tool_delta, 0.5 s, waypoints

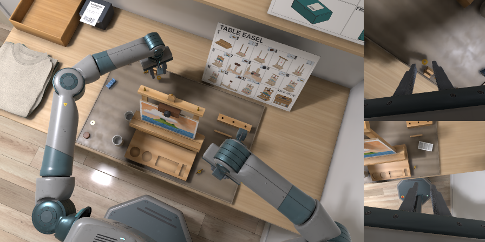R 122 1089 151, 0 100 0, 80 0 -60, 34. L -105 1392 629, 0 100 0, -91 0 -41, 44. Camera 1455, 0 96 28, 100 0 0

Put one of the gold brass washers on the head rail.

R500500500 L499500543500500500481
